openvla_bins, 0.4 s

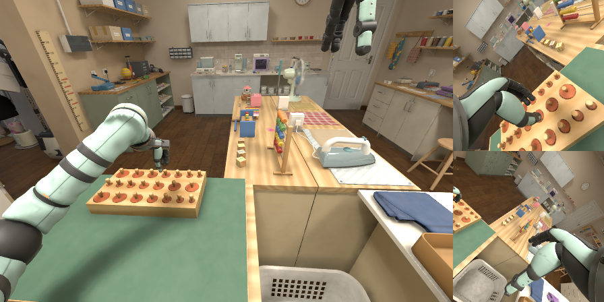R 147 -134 232, 3 86 50, 13 -50 86, 81, tips 13 -10 103, 18 89 104, 3 90 105. L -199 44 578, 2 86 50, -2 50 -86, 24, tips 12 -21 105, 20 -58 105, 5 -58 105. Base. Head 7 20. Camera 512, -2 -86 -50

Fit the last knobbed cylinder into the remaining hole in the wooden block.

done
